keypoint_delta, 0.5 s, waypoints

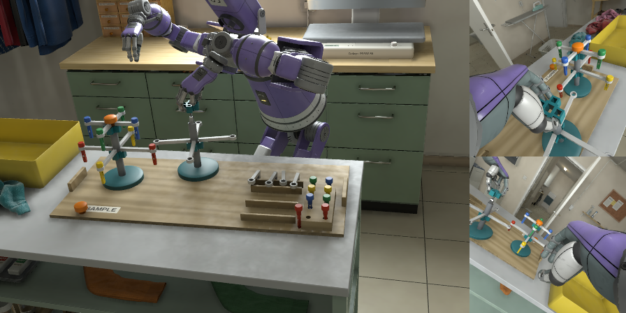R -428 630 1975, -7 93 -37, -15 -37 -91, 22, tips 15 29 124, 24 66 126, 6 65 126, -10 40 66. L -202 677 1604, -24 94 26, 71 -1 70, 37, tips 14 -21 124, 24 -71 125, 7 -73 125, -10 -43 56. Base. Camera 934, -4 48 88, 100 9 0

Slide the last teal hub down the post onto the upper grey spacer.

R500500500501502504500498496t500500500i500500500m500500500r500500499 L499515496487498493510499513t501491498i500504499m500505499r500501500 B500500500
